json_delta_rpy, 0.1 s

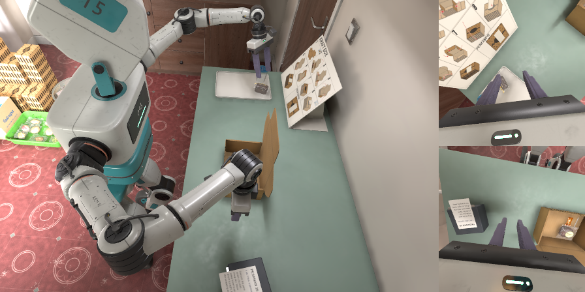R 482 -240 163, 0 0 -100, -3 100 0, 30. L 585 476 178, 27 -18 -95, -64 -77 -4, 62. Base. Camera 418 -590 927, -1 62 -78, 100 8 5

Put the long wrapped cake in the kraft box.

{"left": {"position": {"x": 5.7, "y": 18.6, "z": -11.1}, "rotation": {"roll": -1.3, "pitch": -0.6, "yaw": 6.0}, "grip": 0.47}}
